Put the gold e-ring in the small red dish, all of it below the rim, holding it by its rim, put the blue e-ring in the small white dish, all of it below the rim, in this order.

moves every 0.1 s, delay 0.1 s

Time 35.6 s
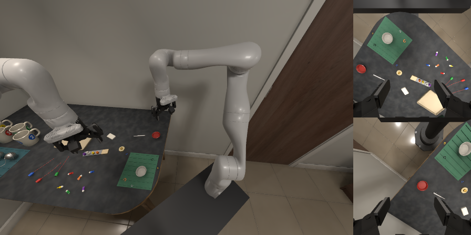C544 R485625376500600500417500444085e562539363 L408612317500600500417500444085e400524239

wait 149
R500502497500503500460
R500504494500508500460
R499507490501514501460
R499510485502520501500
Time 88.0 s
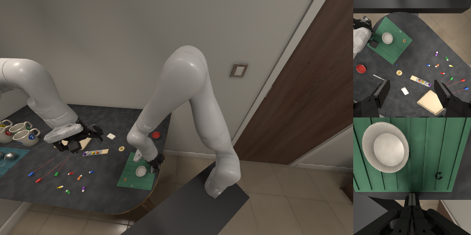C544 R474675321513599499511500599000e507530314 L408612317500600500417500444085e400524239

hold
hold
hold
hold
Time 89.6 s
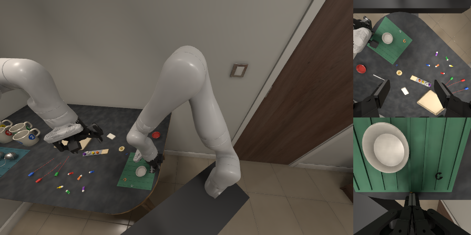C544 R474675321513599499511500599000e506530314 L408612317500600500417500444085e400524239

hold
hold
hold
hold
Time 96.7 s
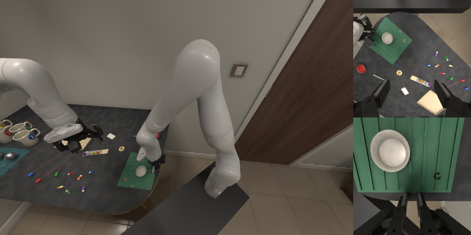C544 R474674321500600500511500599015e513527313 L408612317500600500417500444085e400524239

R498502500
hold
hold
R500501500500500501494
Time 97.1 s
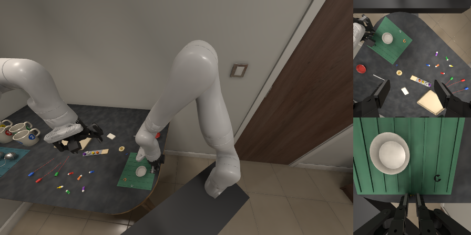C544 R473675321500600500511500599015e512527314 L408612317500600500417500444085e400524239

hold
hold
hold
hold
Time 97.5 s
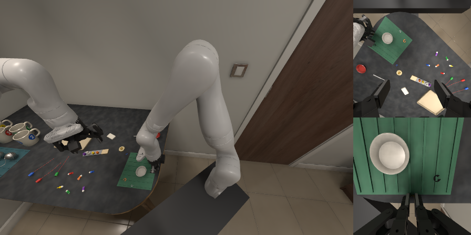C544 R473675321499600500511501599008e513527314 L408612317500600500417500444085e400524239

R500500500500500499497
hold
hold
hold
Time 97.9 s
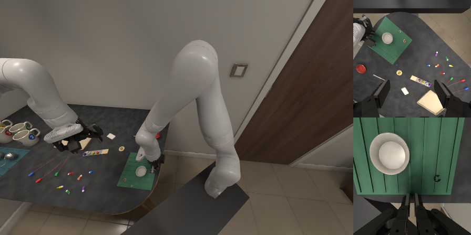C544 R473675321500600500511500599008e512527314 L408612317500600500417500444085e400524239

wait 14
R500495500
R500488500
R499477503
R499471509500500498500
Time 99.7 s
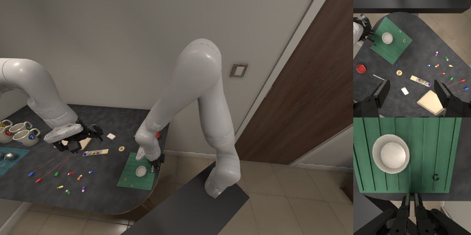C544 R473671321500600499511500599008e517525312 L408612317500600500417500444085e400524239

R496474528500500496500
R494484547499500494500
R493493558499500491500
R492498560499500489500
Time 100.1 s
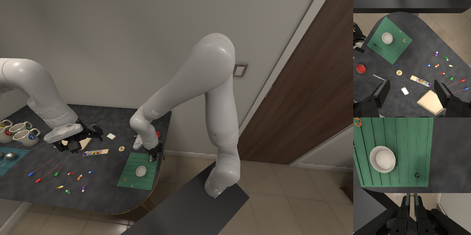C544 R471661336506600499511500599008e516526318 L408612317500600500417500444085e400524239

R492500561499500489500e464524530
R493501562499500489500e464527531
R493502560499500490500e466531533
R494504557499500490500
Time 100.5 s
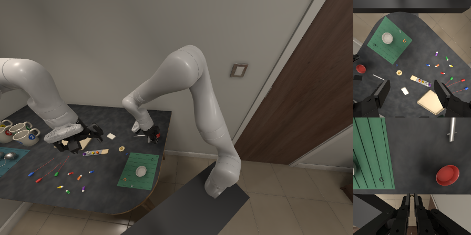C544 R468660362522597497511500599008e502537332 L408612317500600500417500444085e400524239

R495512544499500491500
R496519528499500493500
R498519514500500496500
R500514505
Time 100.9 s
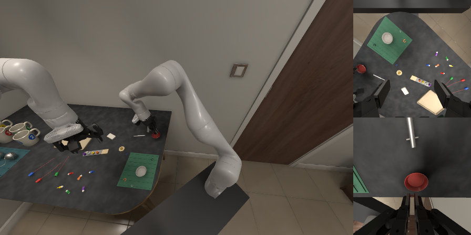C544 R466666379533594495511501599008e492549342 L408612317500600500417500444085e400524239

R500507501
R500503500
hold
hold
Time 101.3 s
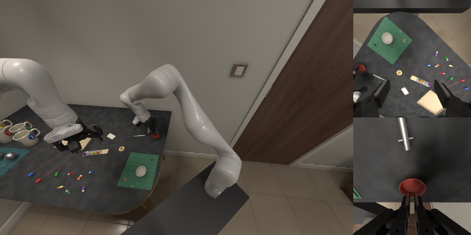C544 R466668379534594496511500599007e491550342 L408612317500600500417500444085e400524239

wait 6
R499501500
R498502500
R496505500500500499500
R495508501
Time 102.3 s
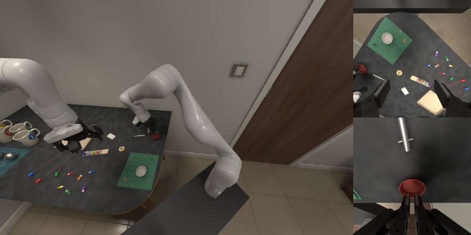C544 R465669379534594496511500599007e490551343 L408612317500600500417500444085e400524239

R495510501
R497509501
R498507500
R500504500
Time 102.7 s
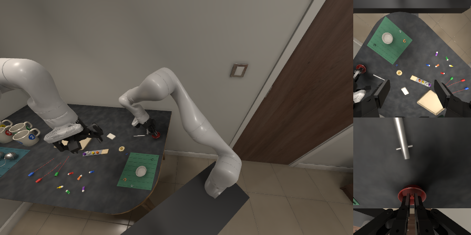C544 R463673380534594496511500599008e488554344 L408612317500600500417500444085e400524239

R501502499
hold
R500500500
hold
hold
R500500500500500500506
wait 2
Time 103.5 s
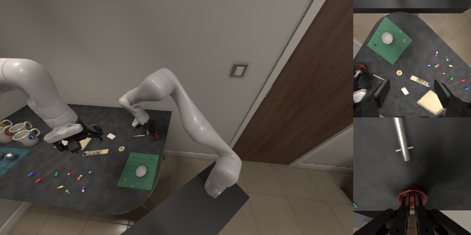C544 R464674380534594496511500599007e488554344 L408612317500600500417500444085e400524239

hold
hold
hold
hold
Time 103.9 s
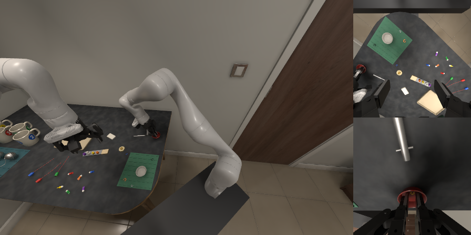C544 R464674380534594496511500599014e488554344 L408612317500600500417500444085e400524239

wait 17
R500497500 L501504502500498500460
R500492500 L501510506501495501460
R499483500 L502519511502491501460
R500476500 L504525515502488502500
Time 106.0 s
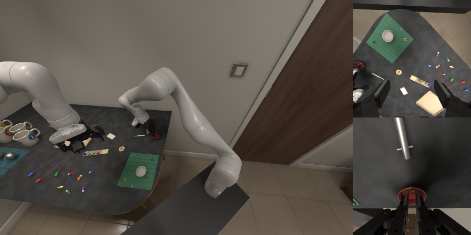C544 R464670380534594496511500599014e489552343 L409617320499600501422500438078e401525242

R504469501500500501500 L505535520502484503460e512506520
R509466501500500502540 L506541524504481503460e523507524
R514463502500500504540 L507545526504479504460e529510528
R518464501500500506540 L507545527503479504460e534513532
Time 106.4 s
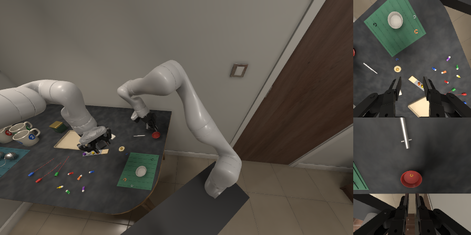C544 R467655380531595496511500599014e498543339 L411635330494600504442499418045e409528253

R522465502501500508540 L508545527503479504460e537517534
R522466501501500510540 L507544526503479505461e532521534
R522467501501500511540 L507545524503481505500e526524534
R522468502501500511540 L506546521502482505500
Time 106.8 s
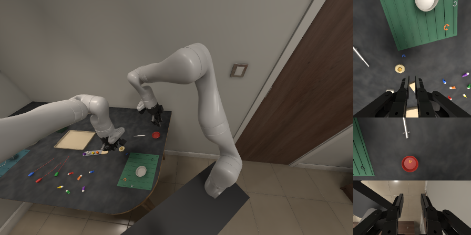C544 R477639381516599498511500599051e517530333 L415655341486599503471499404000e422538270

R519472501501500511534 L504541513502485504500
R516478501501500510500 L502535505502489502500
R511485500500500507500 L500523502501493501500
R507491501500501504500 L500515500
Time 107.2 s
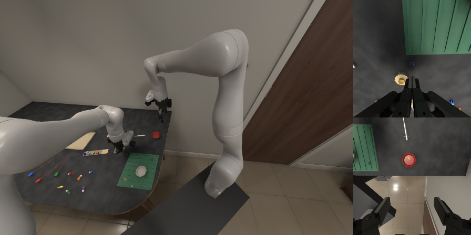C544 R484629381502600500511500599085e532523325 L416670345481598501489499401000e428547279

R503497500500501502500 L500506501
R501499500 L499502500501500500500
L500500500
hold
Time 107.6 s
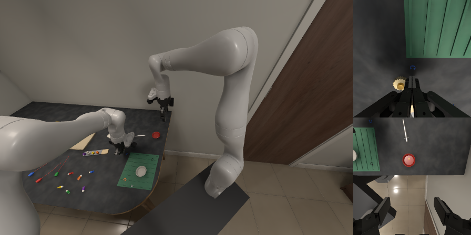C544 R485628381500600500511500599085e533523324 L416672345481598502489500401000e428547279

hold
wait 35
L500501500
L501503500
L502506499
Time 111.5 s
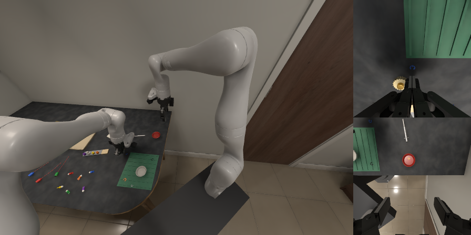C544 R485628381500600500511500599085e533523324 L416672345481598502489500401000e429547280

L502506499
L501505500
L500504501
L500503500
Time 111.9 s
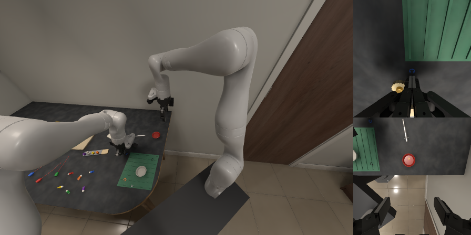C544 R485628381500600500511500599085e533523324 L416675345481598502489500401000e429548281

L500502500
L500504500
L500500500
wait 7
L501500500
L503501500
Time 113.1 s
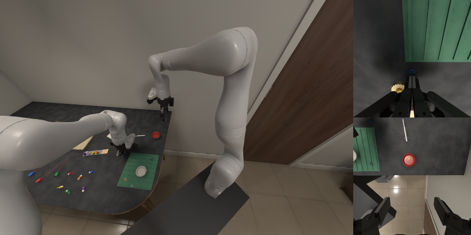C544 R485628381500600500511500599085e533523325 L416675345481598502489500401000e429548280

L506501499
L509501499
L511501499
L510501499
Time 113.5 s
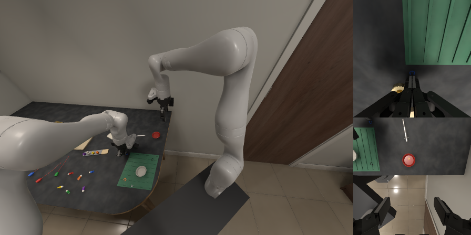C544 R485628381500600500511500599085e533523325 L419675345481598502489500401000e431548280

L507501499
L504501499
L503501499
L503500499
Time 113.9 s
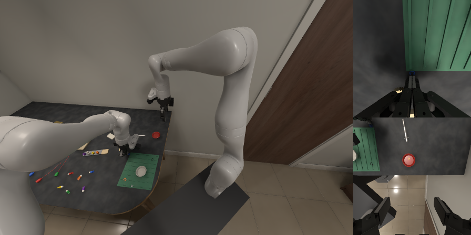C544 R485628381500600500511500599085e533523325 L421675344481598502489500401000e432548280

hold
L503499500500500500500
L503498500
L503497500
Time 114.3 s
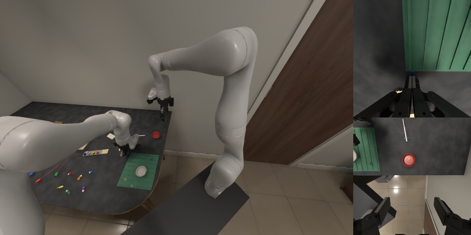C544 R485628381500600500511500599085e533523324 L422675344481598502490500401000e432548280

hold
hold
hold
hold
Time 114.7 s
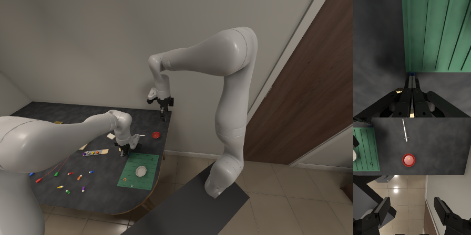C544 R485628381500600500511500599085e533523325 L422674344481598502489500401000e432548280

hold
hold
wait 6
L497500500
L495501499
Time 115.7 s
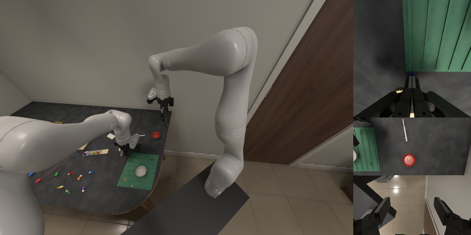C544 R485628381500600500511500599085e533523324 L422674344481598502489500401000e432548280

L495502499
L499503500
L501502500
L503501499
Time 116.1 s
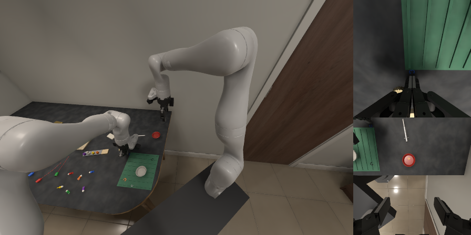C544 R485628381500600500511500599085e533523325 L421675344481598502489500401000e431548280

L504501499
L504501500
hold
L503501501
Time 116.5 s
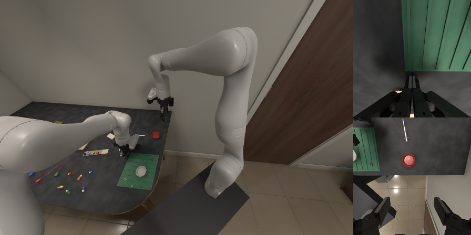C544 R485628381500600500511500599085e533523325 L422675344481598502489500401000e432548280

hold
L503500501
hold
L503499501
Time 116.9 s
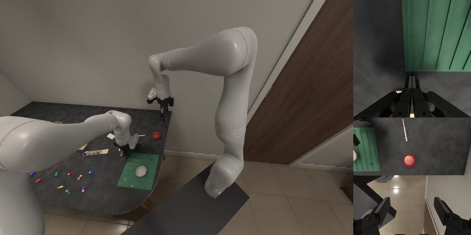C544 R485628381500600500511500599085e533523325 L422675344481598502490500401000e432549280

L503498501
L503497500
L503498500
hold
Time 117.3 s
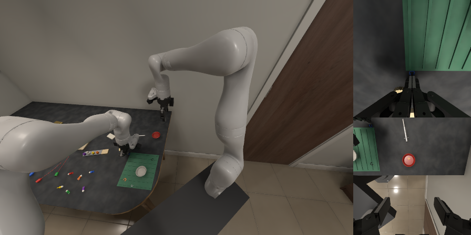C544 R485628381500600500511500599085e533523324 L422674344481598502489500401000e432548280

hold
hold
L503500500
L504499500
L504498500
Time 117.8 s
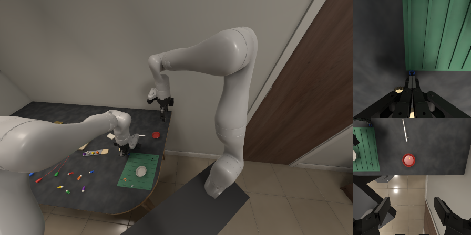C544 R485628381500600500511500599085e533523324 L422674344481598502490500401000e432548280

L504498500
L504499500
L504500500
L502500500
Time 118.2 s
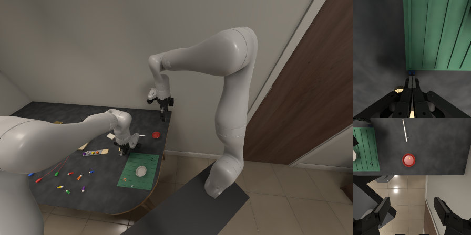C544 R485628381500600500511500599085e533523325 L423673344481598502489500401000e432548279

L500499500
hold
hold
hold
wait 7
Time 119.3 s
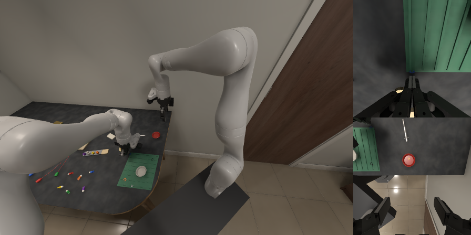C544 R485628381500600500511500599085e533523324 L423673344481598502489500401000e433548279

L500501500499500496500
L499503500499500492500
L497504500
L500504500500500498500
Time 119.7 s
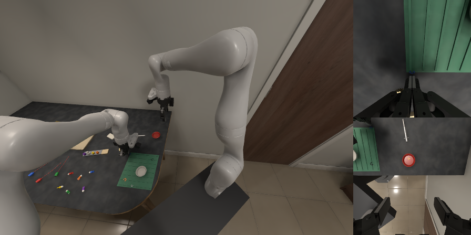C544 R485628381500600500511500599085e533523324 L423674344488599501489500401000e428548280

L502503500
L499502500
L500501500
L501501500
